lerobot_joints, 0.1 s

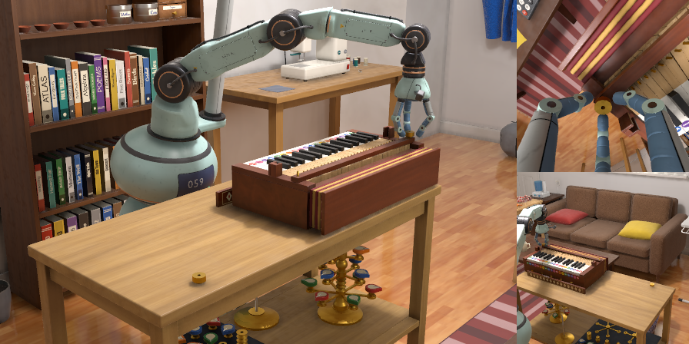R joints -26 49 39 -5 82 -167, 587 286 141, 0 -1 -100, -97 -23 0, 35, tips 0 -25 146, 22 13 146, -22 13 146. Torso joints 162. Base. Camera 1544 -1339 602, -65 70 -30, 73 68 -1
{"j1.pos": -26.2, "j2.pos": 49.2, "j3.pos": 39.3, "j4.pos": -5.3, "j5.pos": 81.7, "j6.pos": -166.9, "grip.pos": 25, "thumb_x.pos": 0.0, "thumb_y.pos": -25.3, "thumb_z.pos": 146.4, "index_x.pos": 21.6, "index_y.pos": 13.0, "index_z.pos": 146.1, "middle_x.pos": -22.3, "middle_y.pos": 13.2, "middle_z.pos": 146.3, "t1.pos": 161.7, "forward.pos": 0.0, "left.pos": 0.0, "turn_left.pos": 0.0}

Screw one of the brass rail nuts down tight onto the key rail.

{"j1.pos": -26.2, "j2.pos": 49.2, "j3.pos": 39.4, "j4.pos": -5.3, "j5.pos": 81.7, "j6.pos": -166.8, "grip.pos": 19, "thumb_x.pos": 0.0, "thumb_y.pos": -20.3, "thumb_z.pos": 146.4, "index_x.pos": 18.6, "index_y.pos": 11.0, "index_z.pos": 146.1, "middle_x.pos": -18.3, "middle_y.pos": 11.2, "middle_z.pos": 146.3, "t1.pos": 161.7, "forward.pos": 0.0, "left.pos": -0.2, "turn_left.pos": 0.0}
